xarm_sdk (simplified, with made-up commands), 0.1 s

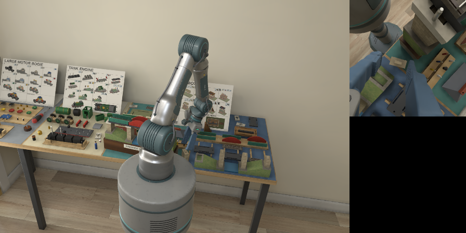R 329 -218 108, -3 34 -94, 100 5 -1, 59. Base. Camera -990 198 1102, 83 -22 -52, -23 -97 5
arm.set_servo_cartesian([329.4, -218.2, 107.5, -179.3, -20.1, 92.7])
arm.set_gripper_position(559)
base.move(0.0, 0.0, 0.0)

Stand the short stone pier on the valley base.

arm.set_servo_cartesian([330.6, -218.0, 100.9, -179.3, -20.0, 92.7])
